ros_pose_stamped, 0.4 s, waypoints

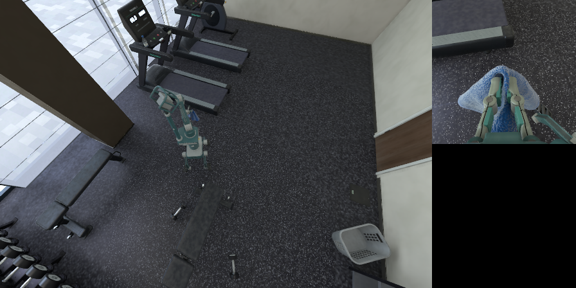R 452 -9 813, 67 -47 -58, -57 -82 1, 5. Base. Camera -1087 -329 2624, 45 -2 -89, -6 -100 -2
pose: {position: {x: 0.4516, y: -0.0092, z: 0.8126}, orientation: {x: 0.848, y: -0.266, z: 0.437, w: 0.141}}
gripper: {position: 0.0045}
base: {forward: 0.0000, left: 0.0000, turn_left: 0.000}

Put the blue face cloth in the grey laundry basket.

pose: {position: {x: 0.4516, y: -0.0098, z: 0.8127}, orientation: {x: 0.847, y: -0.267, z: 0.437, w: 0.142}}
gripper: {position: 0.0000}
base: {forward: -0.0196, left: -0.0824, turn_left: -0.078}
